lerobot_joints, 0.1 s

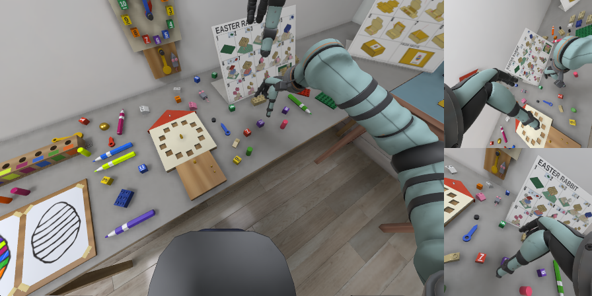R joints 65 53 -33 107 89 -92 72, 577 -134 886, -11 23 -97, 96 27 -4, 60, tips 13 -11 103, 13 88 104, 5 37 62. L joints 154 40 -91 95 -107 99 -125, 458 -57 1138, 0 0 -100, -100 0 0, 81, tips 13 10 103, 18 -89 104, 3 -90 105. Torso joints 146. Base. Head 0 45. Camera 205 -1 1237, 50 0 -87, 0 -100 0
{"right_j1.pos": 65.0, "right_j2.pos": 53.4, "right_j3.pos": -33.2, "right_j4.pos": 107.0, "right_j5.pos": 89.4, "right_j6.pos": -91.5, "right_j7.pos": 71.7, "right_grip.pos": 74, "right_thumb_x.pos": 12.7, "right_thumb_y.pos": -10.6, "right_thumb_z.pos": 103.2, "right_index_x.pos": 12.8, "right_index_y.pos": 87.6, "right_index_z.pos": 104.3, "right_middle_x.pos": 5.3, "right_middle_y.pos": 36.5, "right_middle_z.pos": 62.3, "left_j1.pos": 153.8, "left_j2.pos": 39.7, "left_j3.pos": -91.1, "left_j4.pos": 94.7, "left_j5.pos": -107.1, "left_j6.pos": 98.8, "left_j7.pos": -124.5, "left_grip.pos": 100, "left_thumb_x.pos": 12.7, "left_thumb_y.pos": 10.3, "left_thumb_z.pos": 103.3, "left_index_x.pos": 17.8, "left_index_y.pos": -89.0, "left_index_z.pos": 104.3, "left_middle_x.pos": 3.4, "left_middle_y.pos": -89.5, "left_middle_z.pos": 105.3, "t1.pos": 146.0, "forward.pos": 0.0, "left.pos": 0.0, "turn_left.pos": 0.0, "pan.pos": -0.1, "tilt.pos": 45.0}

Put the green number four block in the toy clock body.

{"right_j1.pos": 74.5, "right_j2.pos": 51.4, "right_j3.pos": -42.3, "right_j4.pos": 104.5, "right_j5.pos": 87.3, "right_j6.pos": -92.3, "right_j7.pos": 73.3, "right_grip.pos": 75, "right_thumb_x.pos": 12.6, "right_thumb_y.pos": -10.3, "right_thumb_z.pos": 103.3, "right_index_x.pos": 12.7, "right_index_y.pos": 89.0, "right_index_z.pos": 104.2, "right_middle_x.pos": 5.0, "right_middle_y.pos": 36.6, "right_middle_z.pos": 62.0, "left_j1.pos": 153.8, "left_j2.pos": 39.7, "left_j3.pos": -91.1, "left_j4.pos": 94.7, "left_j5.pos": -107.1, "left_j6.pos": 98.8, "left_j7.pos": -124.5, "left_grip.pos": 100, "left_thumb_x.pos": 12.7, "left_thumb_y.pos": 10.3, "left_thumb_z.pos": 103.3, "left_index_x.pos": 17.8, "left_index_y.pos": -89.0, "left_index_z.pos": 104.3, "left_middle_x.pos": 3.4, "left_middle_y.pos": -89.5, "left_middle_z.pos": 105.3, "t1.pos": 145.8, "forward.pos": 0.0, "left.pos": 0.0, "turn_left.pos": 0.0, "pan.pos": -0.2, "tilt.pos": 45.1}
